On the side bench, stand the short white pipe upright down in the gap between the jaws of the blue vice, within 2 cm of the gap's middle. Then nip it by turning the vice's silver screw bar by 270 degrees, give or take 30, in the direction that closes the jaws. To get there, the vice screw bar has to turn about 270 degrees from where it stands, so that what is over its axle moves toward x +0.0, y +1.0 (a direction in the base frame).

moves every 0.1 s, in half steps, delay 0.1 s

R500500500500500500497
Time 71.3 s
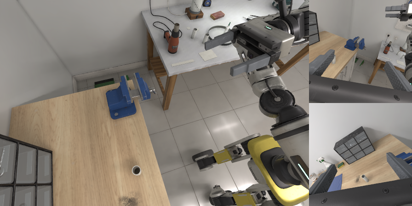C562 R539566320408526471479530593110e594602388 L569586225443521580582501558110e613635144

R495512495502498500500
R485530489505496497493
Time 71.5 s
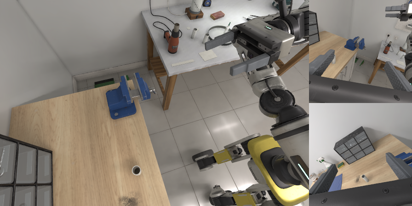C562 R539566320408526471479530593107e594602388 L569586225443521580582501558110e613635144

R471554482511492493500
R459576475514490490493
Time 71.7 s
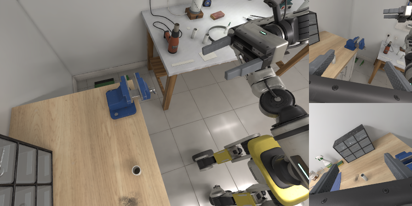C562 R536571319409528470477528593100e591604388 L569586225443521580581501558110e613635144

R452590470518488488500
R451594468518488488495
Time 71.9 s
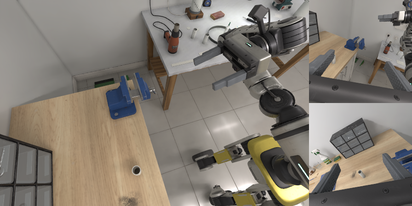C562 R532579316411533467474523594093e583610386 L569586225443521580581501558110e613635144

R453592468518488488500
R455592466518488488495
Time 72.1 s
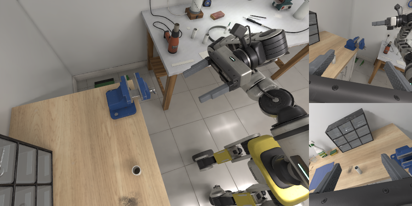C562 R527589312415539465470518594088e575618382 L569586225443521580581501558110e613635144

R454590464516488490500
R455588459514488490497
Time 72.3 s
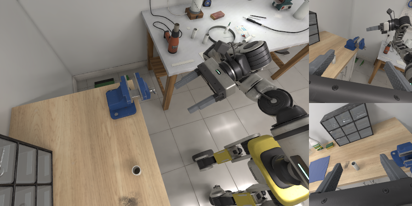C562 R521599308418545465467513593083e571623380 L569586225443521580581501558110e613635144

R458586454514490490500
R459584450512492491500
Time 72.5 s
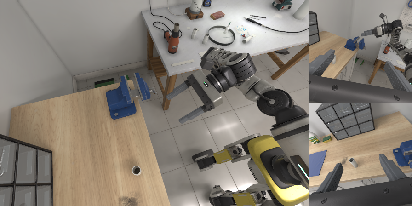C562 R517609304422550464463510593080e570627378 L569586225443521580581501558110e613635144

R460580446511492493500
R459578442509492494500
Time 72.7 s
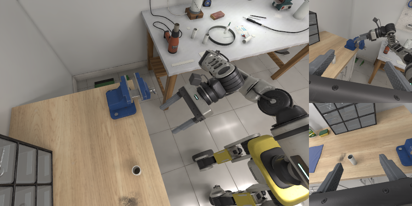C562 R512618298424554464461507592080e568629376 L569586225443521580581501558110e613635144

R462576437507494494500
R465574432507496496497
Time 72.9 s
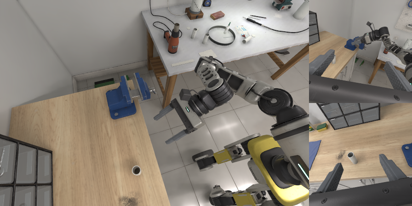C562 R508626292427557463458505591080e563634372 L569586225443521579581501558110e613635144

R465570430507496496497
R465568430505496497500
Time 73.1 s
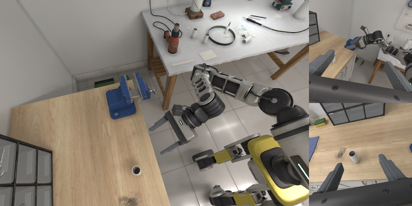C562 R505634284428559464457503590077e559639365 L569586225443521579581501558110e613635144

R467566432505496497500
R468562436505496497500
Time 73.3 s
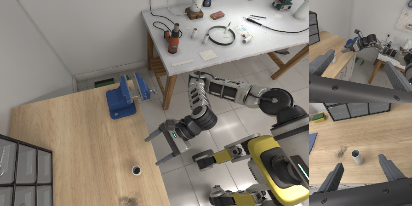C562 R501642277430561464455501590077e555644359 L569586225443521579581501558110e613635144

R473548449
R484532467501498498500
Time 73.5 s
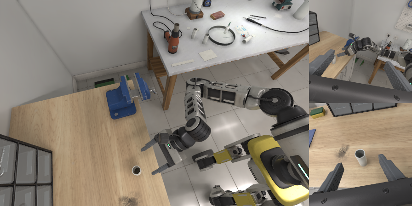C562 R498648270431563464454500589077e553648352 L569586225443521580581501558110e613635144

R492518483
hold
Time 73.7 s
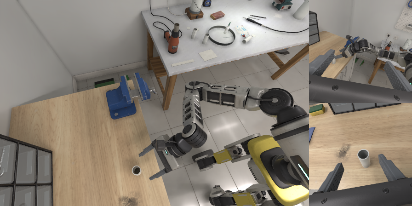C562 R496651267432564464454500589077e552650349 L569586225443521580581501558110e613635144

hold
hold
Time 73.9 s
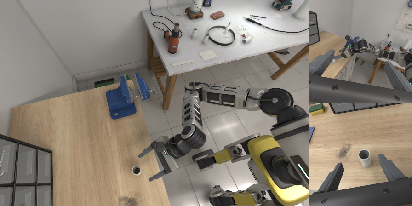C562 R496651267432564464453500589077e552650348 L569586225443521580581501558110e613635144

hold
R498502500500500500494
R485514499
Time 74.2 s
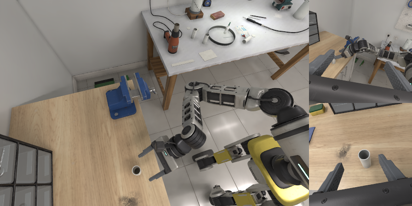C562 R496651267432564464454500589075e552650348 L569586225443521580581501558110e613635144

R472530496500500500493
R461542491
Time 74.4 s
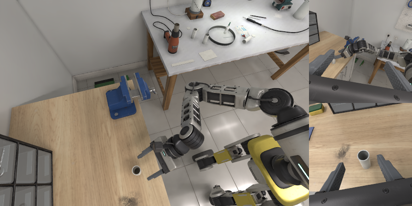C562 R494654267432564464454500589064e552650348 L569586225443521580581501558110e613635144

R456546488
R464536488
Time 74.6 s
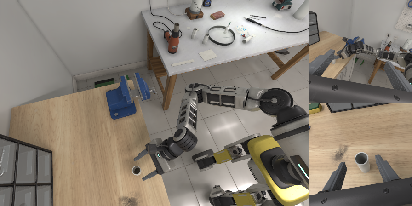C562 R490658266432564464454500589064e552652347 L569586225443521580581501558110e613635144

R477524489
R488510495
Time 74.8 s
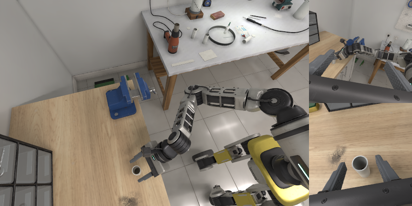C562 R486662265432564464453500589064e552653346 L569586225443521580581501558110e613635144

R496504499500500500497
hold
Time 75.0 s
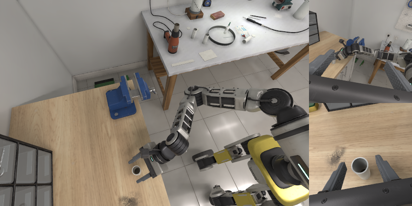C562 R485663264432564464453500589064e552653345 L569586225443521580581501558110e613635144

R500498500500500500460
R500498500500500500460
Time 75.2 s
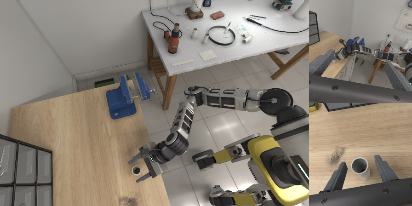C562 R485663264432564464453500588046e552653345 L569586225443521580581501558110e613635144

R500498500500500500468
hold
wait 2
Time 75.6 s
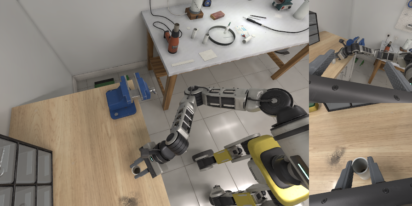C562 R485663264432564464453500588031e552653345 L569586225443521580581501558110e613635144

R500480502
R499458506500502500500
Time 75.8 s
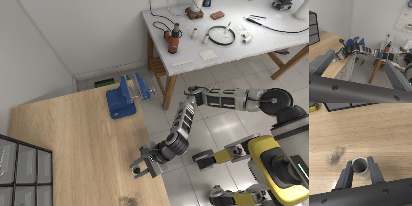C562 R485662264432564464453500588031e552653345 L569586225443521580581501558110e613635144

R498432517500504500500
R497420532500506500500
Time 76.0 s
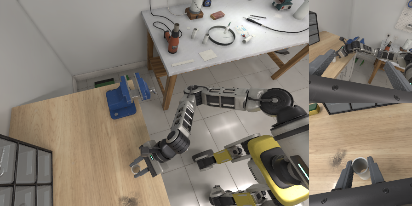C562 R485657265431564465454500589031e551652344 L569586225443521580581501558110e613635144

R495424557500506500500
R494438578500504500500
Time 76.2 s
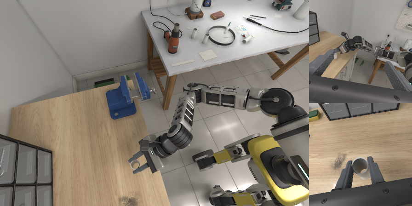C562 R485648269431563466456500590031e549648345 L569586225443521580582501558110e613635144

R492450588500504500500
R491456593500504500500
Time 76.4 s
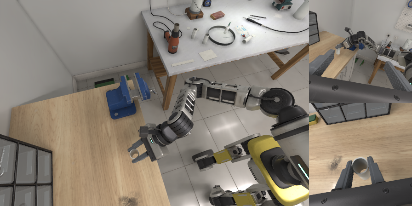C562 R484642278430564467458500591031e550644350 L569586225443521580582501558110e613635144

R492458595500506500500
R492460595500506500500
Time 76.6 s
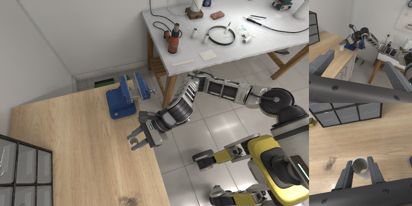C562 R483637288430563468459500591031e552641357 L569586225443521580582501558110e613635144

R492464595
R490466597502504500500
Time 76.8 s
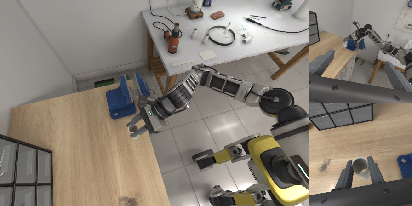C562 R482633298429563470461500592031e556638363 L569586225443521580582501558110e613635144

R491470599500506500500
R491478601500506500500
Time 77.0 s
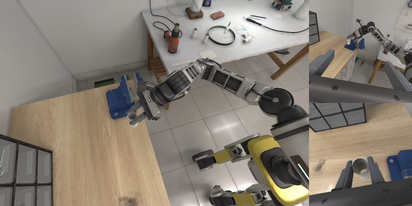C562 R481629309429564471462500593031e560634369 L569586225443521580582501558110e613635144

R491484601500506500500
R492490603500506500500
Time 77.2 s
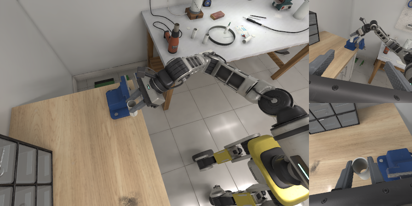C562 R480627320428564472464500593031e565630374 L569586225443521580582501558110e613635144

R491500601
R493504598502504500500
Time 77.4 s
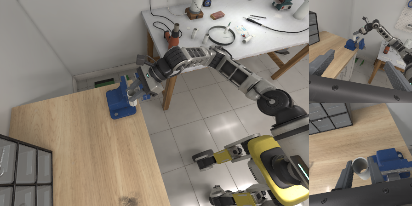C562 R479626331427564473466500594031e571626379 L569586225443521580582501558110e613635144

R493506590502504500500e567380531
R493504584500504500500e558384517
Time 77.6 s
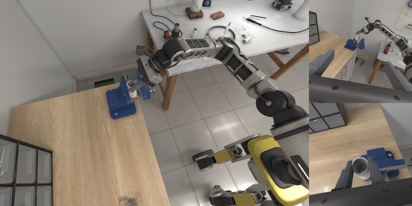C562 R479627341427564475467500594031e578618384 L569586225443521580582501558110e613635144

R495500565500504500500e532434505
R496500544500504500500
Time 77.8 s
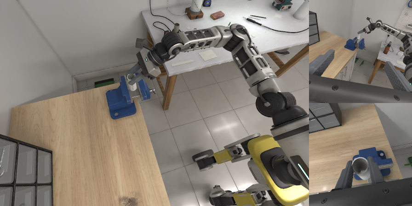C562 R478627349427564476468500595031e584605386 L569586225443521580581501558110e613635144

R497502521
R499502506
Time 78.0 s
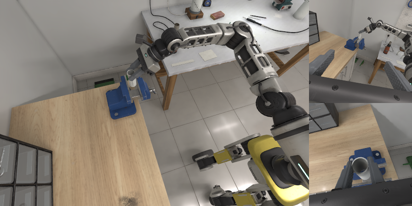C562 R477628353427564477469500595031e586602386 L569586225443521580582501558110e613635144

hold
hold
R501512498
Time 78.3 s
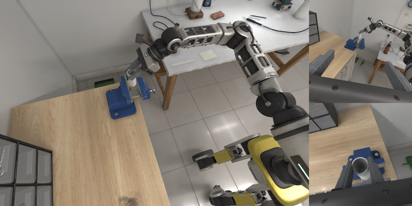C562 R477628353427564477470500595031e586602386 L569586225443521580582501558110e613635144

R503526495
R501538496
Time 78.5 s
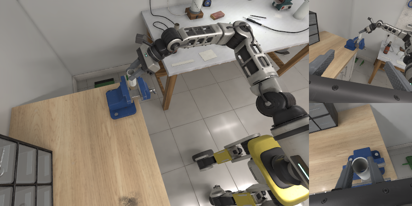C562 R478629353427564477470500595031e587602386 L569586225443521580582501558110e613635144

R500546500
R500550500
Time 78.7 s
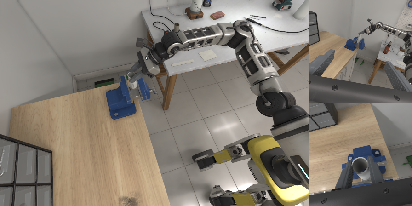C562 R478632352427564477470500595031e587601386 L569586225443521580581501558110e613635144

R502548500
R502544500
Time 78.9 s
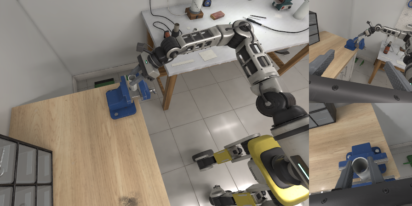C562 R478638353427564477470500595031e587601386 L569586225443521580581501558110e613635144

R500540500
R500532500
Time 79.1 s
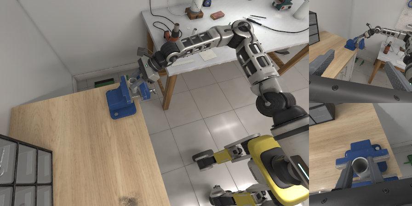C562 R478643353427564477470500595031e587601386 L569586225443521580581501558110e613635144

R500520500
R500508500
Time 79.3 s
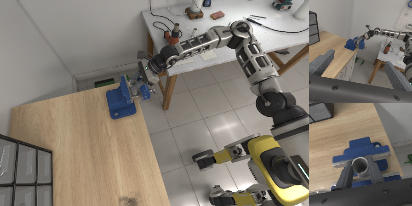C562 R478646353427564477470500595031e587602386 L569586225443521580581501558110e613635144

hold
hold
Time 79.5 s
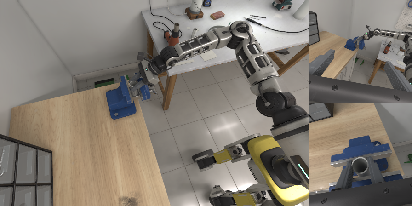C562 R478647352427564477470500595031e587602386 L569586225443521580581501558110e613635144

R500500500500500500525
hold
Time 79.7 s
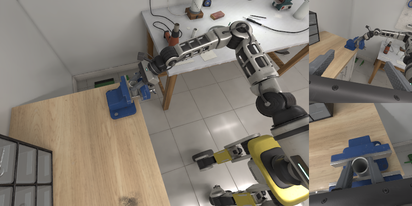C562 R478647353427564477470500595031e587602386 L569586225443521580581501558110e613635144

hold
hold
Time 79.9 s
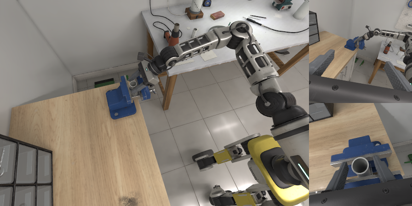C562 R478647353427564477470500595056e587602386 L569586225443521580581501558110e613635144

R502498500
R513490503
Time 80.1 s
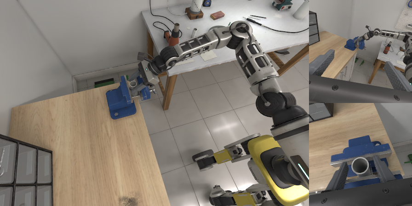C562 R478647353427564477470500595056e587602386 L569586225443521580581501558110e613635144

R527478508
R551470515500498502500
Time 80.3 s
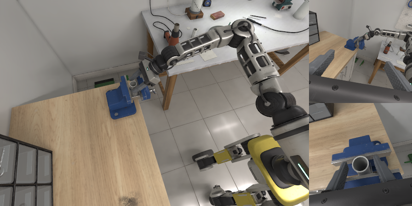C562 R480646353427564477470500595056e588600386 L569586225443521580582501558110e613635144

R572472518499498502483
R578484518499496502500
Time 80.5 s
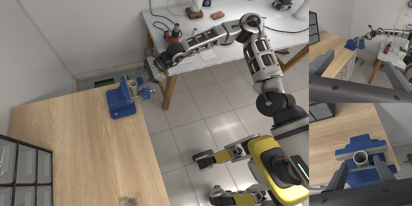C562 R486643355426563476469499595056e592594386 L569586225443521580582501558110e613635144

R573500513499496502460
R553506508499496502461
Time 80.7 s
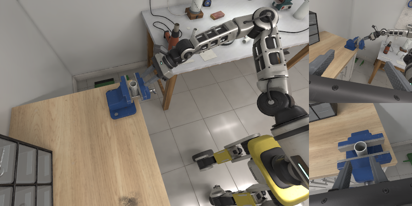C562 R494641356426562475468500595024e601588385 L569586225443521580582501558110e613635144

R532504505
R515502501
